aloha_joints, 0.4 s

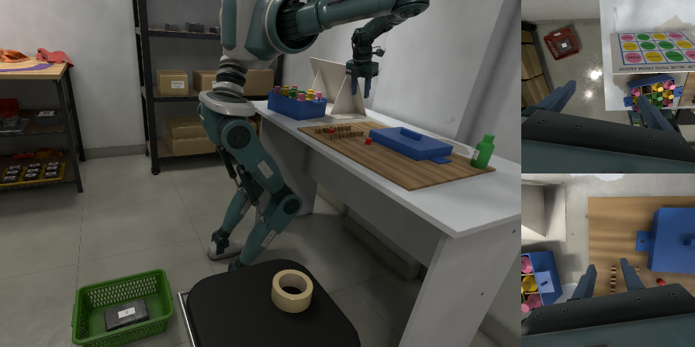R joints 115 51 -125 129 -101 60 62, 401 -179 903, 26 9 -96, 28 -96 -2, 44. L joints 136 51 -125 83 -64 96 10, 482 351 1108, 1 0 -100, -26 -97 0, 110. Torso joints 355. Base. Camera -477 -1136 1119, 40 81 -43, 91 -41 7
[2.373, 0.891, -2.178, 1.444, -1.112, 1.678, 0.170, 1.00, 2.011, 0.891, -2.174, 2.246, -1.761, 1.050, 1.084, 0.40, 0.355, 0.000, 0.000, 0.000]

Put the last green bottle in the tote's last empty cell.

[2.376, 0.888, -2.177, 1.439, -1.110, 1.683, 0.169, 1.00, 1.986, 1.175, -2.146, 2.109, -1.789, 1.130, 0.941, 0.40, 0.353, 0.000, 0.000, 0.000]
